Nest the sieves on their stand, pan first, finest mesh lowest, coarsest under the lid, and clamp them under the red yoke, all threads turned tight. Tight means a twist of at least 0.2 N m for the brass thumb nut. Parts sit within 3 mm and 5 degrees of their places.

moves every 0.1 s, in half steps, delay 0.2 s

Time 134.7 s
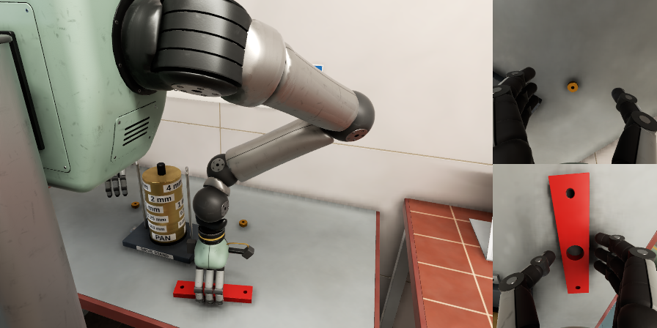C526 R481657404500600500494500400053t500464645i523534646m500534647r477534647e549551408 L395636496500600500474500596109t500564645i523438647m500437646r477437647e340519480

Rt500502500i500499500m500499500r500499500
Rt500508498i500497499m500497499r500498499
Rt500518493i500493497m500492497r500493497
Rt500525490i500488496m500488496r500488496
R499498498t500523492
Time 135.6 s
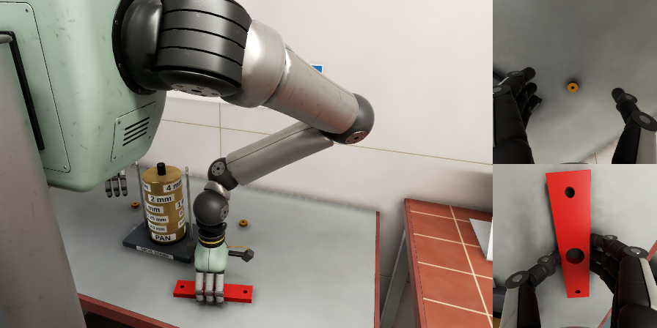C526 R481658404500600500493500400036t500473644i523527646m500526646r477526646e549551408 L395636496500600500474500596109t500564645i523438647m500437646r477437647e340519480

R499472498
R500444500
R498416505e506452529
R496400513e501438542
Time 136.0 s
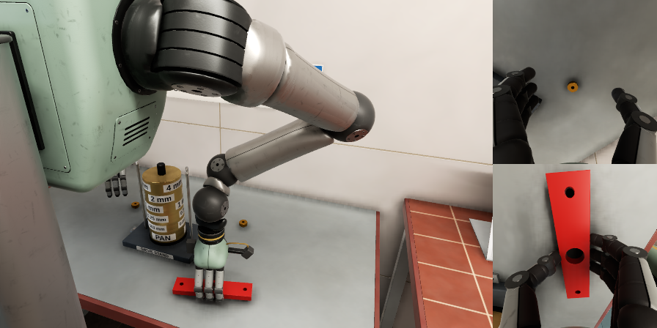C526 R481652404500600500494500400036t500473644i523527646m500526646r477526646e550548409 L395636496500600500474500596109t500564645i523438647m500437646r477437647e340519480

R491394527e493432548
R486396539498500501500e486424547
R485398546e479402551
R486398547500498500500e477384548
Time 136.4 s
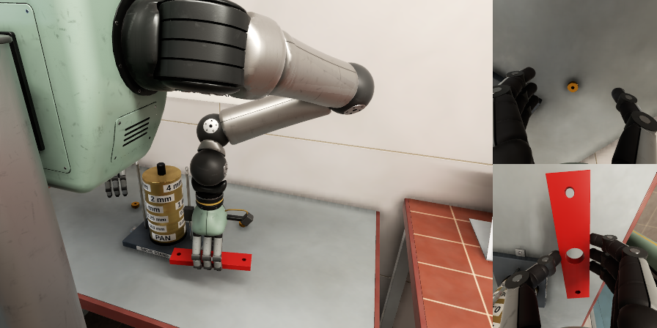C526 R479628411499600500493500400036t500473644i523527646m500526646r477526646e548534418 L395636496500600500474500596109t500564645i523438647m500437646r477437647e340519480

R485398546e476376537
R483400547e479376520
R477404548e476394510
R467408550e477416507
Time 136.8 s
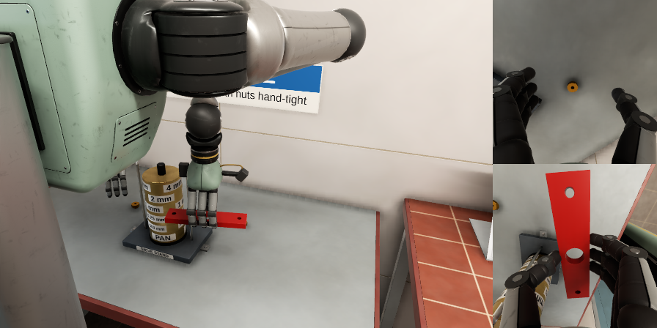C526 R477609420500600500494500400036t500473644i523527646m500526646r477526646e543508426 L395636496500600500474500596109t500564645i523438647m500437646r477437647e340519479

R453420553498506501500e464436514
R438432558498514501500e446444525
R421452556500520500500e421442535
R410470552500522500500e408456540
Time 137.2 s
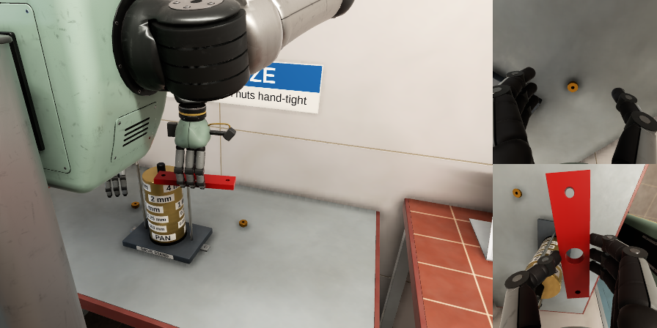C526 R467591432500600499489499401036t500473644i523527646m500526646r477526646e534492430 L396636496500600500474500596109t500564645i523438647m500437646r477437647e340519479

R405488546500522500500e410490543
R408500540501520502500e417508540
R427506528501516502500
R453504517501510502500
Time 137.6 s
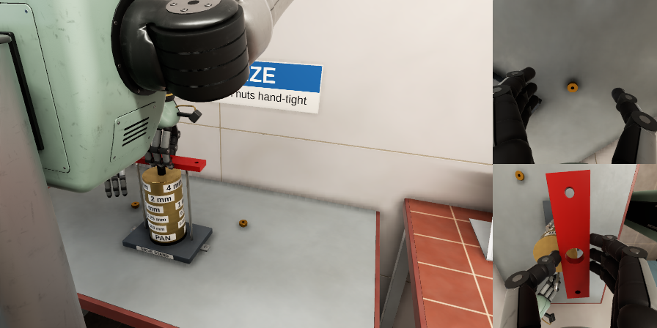C526 R447588443500600499473500404036t500473644i523527646m500526646r477526646e514487439 L395636497500600500474500596109t500564645i523438647m500437646r477437647e340519479

R477502507501506502500
hold
hold
hold
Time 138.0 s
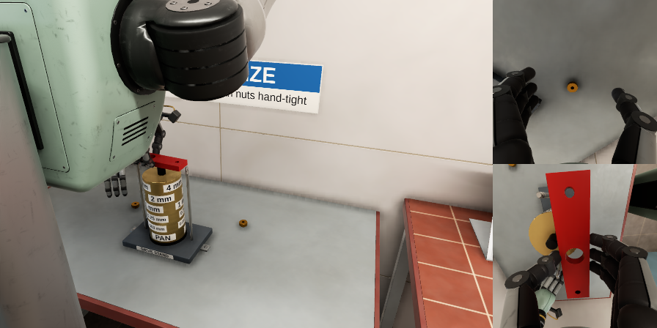C526 R440589446499600500468500405036t500473644i523527646m500526646r477526646e508489441 L395636496500600500474500596109t500564645i523438647m500437646r477437647e340519480

hold
hold
R503498496
hold
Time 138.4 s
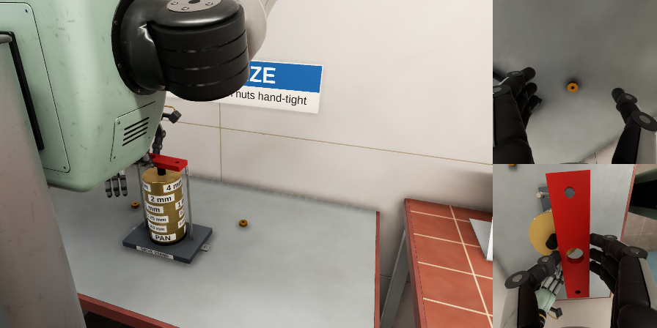C526 R440589446499600500468500405036t500473644i523527646m500526646r477526646e508489441 L395636497500600500474500596109t500564645i523438647m500437646r477437647e340519480

hold
hold
hold
R509502518499500498500
R517506538
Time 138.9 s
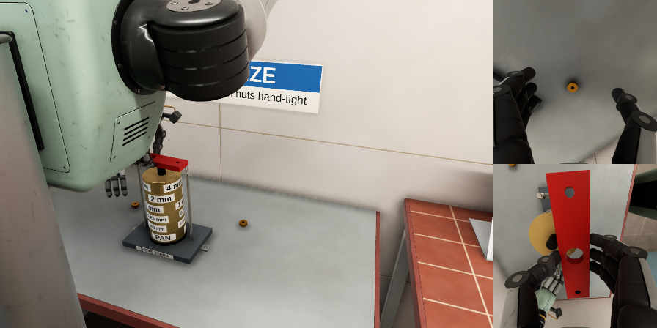C526 R440589445499600500468500405036t500473644i523527646m500526646r477526646e508489441 L395636496500600500474500596109t500564645i523438647m500437646r477437647e340519480

R518506545499500498500
R516506537
R510510520499500498500
R504514504
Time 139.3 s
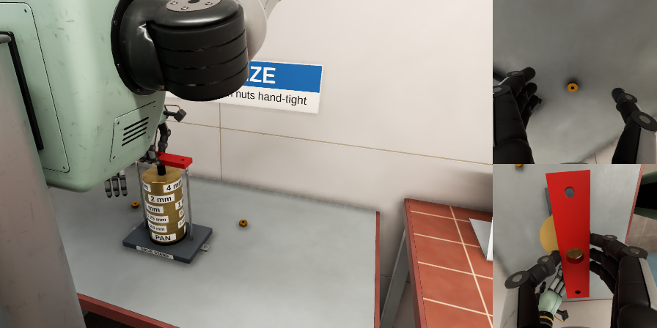C526 R443591453501600499468499405036t500473644i523527646m500526646r477526646e509490441 L395636497500600500474500596109t500564645i523438647m500437646r477437647e340519480

R501514497
R501514497t500523492i500486496
R501516497
R501520497
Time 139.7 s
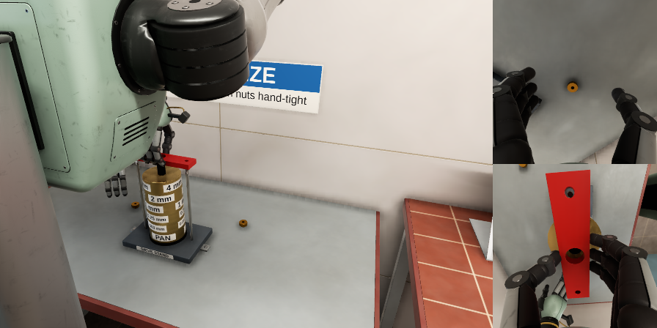C526 R444594455501600498468499405036t500473644i523527646m500526646r477526646e509492442 L395636496500600500474500596109t500564645i523438647m500437646r477437647e340519479

R501524497
R501528497
R503524496
R503518496t500518494i500489497m500489497r500489497
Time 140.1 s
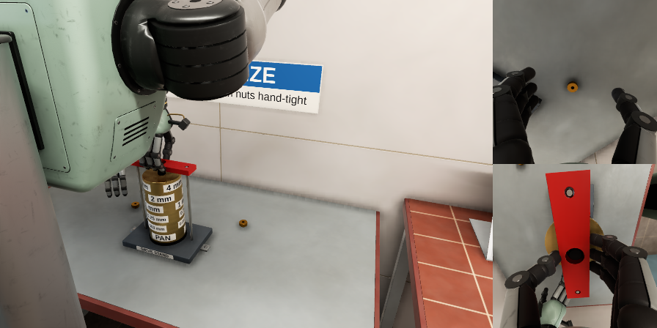C526 R444600455501600498468499405036t500473644i523527646m500526646r477526646e508496443 L395636497500600500474500596109t500564645i523438647m500437646r477437647e340519480

R501510497t500506498i500496499m500496499r500496499
Rt500499500i500501500m500501500r500501500
hold
Rt500499500i500501500m500501500r500501500
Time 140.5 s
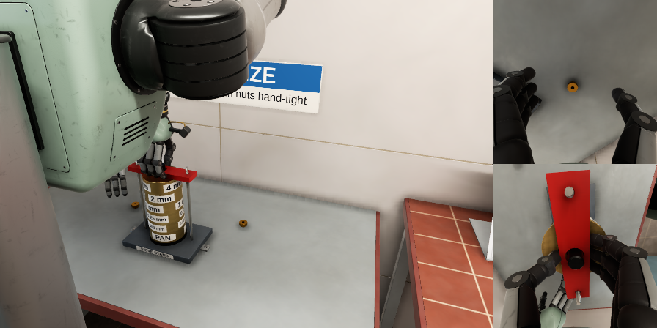C526 R444602455501600498468499405038t500472644i523527646m500527646r477527646e507498444 L395636496500600500474500596109t500564645i523438647m500437646r477437647e340519480

Rr500501500
Rt500497500i500503500m500503500r500503500
Rt500492501i500507500m500507500r500507500
Rt500490501
Rt500490501i500504500m500504500r500504500
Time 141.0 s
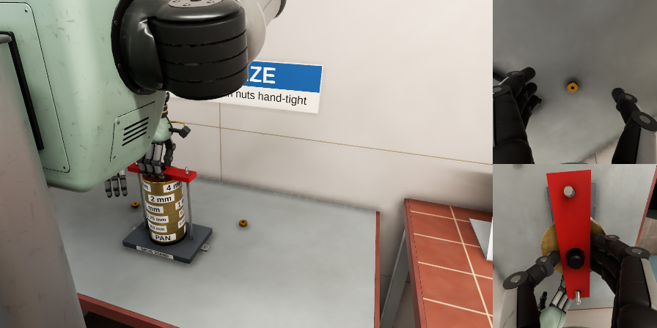C526 R444602455501600499468499405044t500470644i523531646m500531646r477531646e507498444 L395636496500600500474500596109t500564645i523438647m500437646r477437647e340519479

Rt500491501i500501500
Rt500493501
Rt500494501
hold
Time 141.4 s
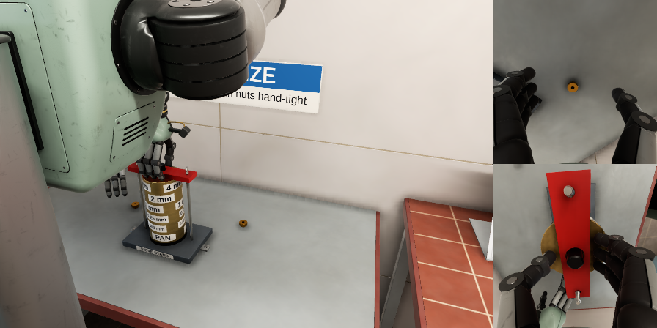C526 R444602455501600499468499405055t500462645i523535646m500535646r477535646e507498444 L395636496500600500474500596109t500564645i523438647m500437646r477437647e340519480

hold
Rt500497501
Rt500498501 Lt500502500i500493499m500498500r500494499
Lt500506501i500482496m500495501r500485496
Rt500499500 Lt500507501i500469488m500491501r500471490
Lt500507500i500470486m500491500r500471488
Rt500500501 Lt500506500r500479488
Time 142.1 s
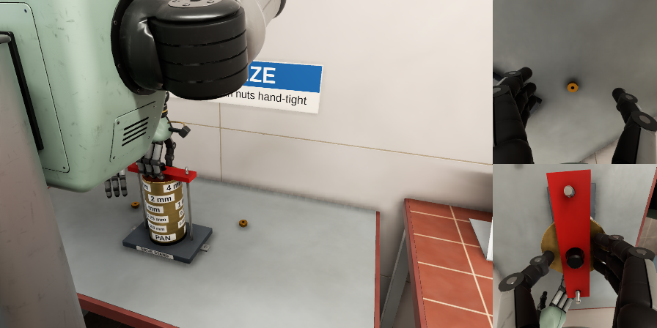C526 R444602455501600499468499405056t500461645i523535646m500535646r477535646e507497444 L395636496500600500474500596117t500568645i523425644m500433647r477427645e340519480

Lt500504499i500491494r500489492
Li500496496r500493494
Rt500501500
R503500496 Lt500501500i500498498
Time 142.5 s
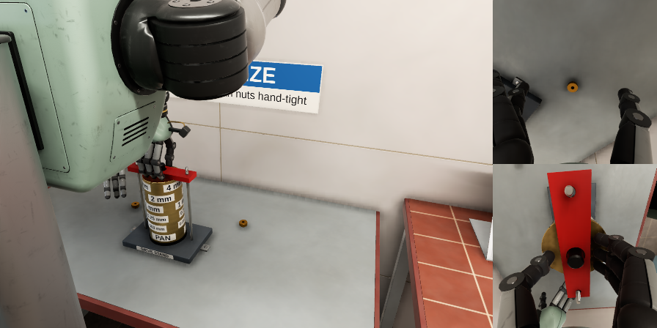C526 R444602455501600499468500405056t500461646i523535646m500535646r477535646e507497444 L395636496500600500474500596126t500575645i523399631m500426646r477400631e340519480

R503490496e501488497 Li500498498
R503478496
R500472496t500501499
R500476496
